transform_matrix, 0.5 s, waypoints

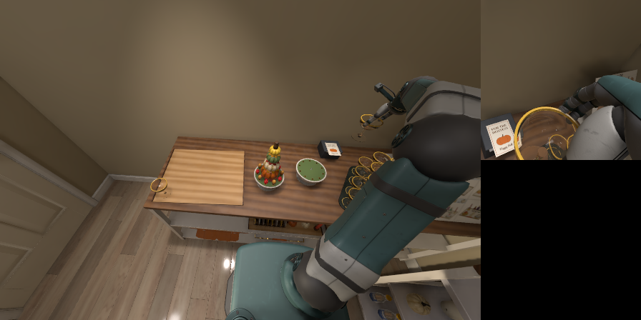R 633 -324 441, 25 18 -95, 58 -81 -1, 74, tips 15 4 124, 21 93 126, 4 92 125. Base. Camera 16 181 858, 63 6 -77, 10 -99 0
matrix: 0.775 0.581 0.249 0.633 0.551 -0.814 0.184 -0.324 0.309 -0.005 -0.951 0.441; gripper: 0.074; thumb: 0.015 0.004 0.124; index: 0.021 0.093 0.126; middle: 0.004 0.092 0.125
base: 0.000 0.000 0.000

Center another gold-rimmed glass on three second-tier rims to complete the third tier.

matrix: 0.869 0.408 0.279 0.597 0.389 -0.913 0.123 -0.470 0.305 0.002 -0.952 0.475; gripper: 0.060; thumb: 0.016 0.023 0.124; index: 0.020 0.080 0.126; middle: 0.004 0.086 0.125
